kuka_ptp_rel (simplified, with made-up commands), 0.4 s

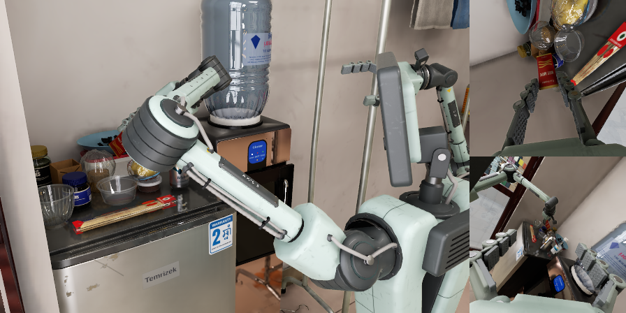R joints 64 59 -1 130 -62 61 -15, 362 -108 304, 35 94 -7, 86 -29 43, 116. L joints 149 46 -125 104 -104 97 -6, 590 368 193, 52 61 -60, -47 -38 -79, 40. Torso joints 173. Camera -274 661 467, 78 -52 -35, -55 -83 1

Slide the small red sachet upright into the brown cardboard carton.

R: PTP_REL {A1 -0.30, A2 0.03, A3 0.18, A4 0.16, A5 -0.01, A6 -0.07, A7 -0.05}
L: PTP_REL {A1 -2.13, A2 4.83, A3 3.04, A4 -7.59, A5 -0.85, A6 -6.38, A7 -40.37}
L: GRIP(38.9)
SET_torso({t1 1.1})
